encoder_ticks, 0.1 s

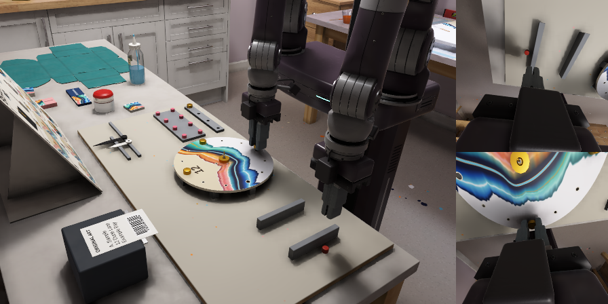R joints -40 14 42 108 0 16 40, 290 5 61, 1 1 -100, 0 -100 -1, 16. L joints 23 18 29 110 0 23 -23, 365 318 94, 1 0 -100, 0 -100 0, 3. Torso joints 715. Base. Camera 862 685 562, -50 -70 -51, -83 56 3
1592,2203,2521,3280,2050,2229,2503,16,2308,2251,2376,3299,2050,2306,1787,3,715,0,0,2048

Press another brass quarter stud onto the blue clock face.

1592,2213,2528,3276,2049,2216,2503,9,2308,2251,2376,3299,2050,2306,1787,6,715,0,0,2048
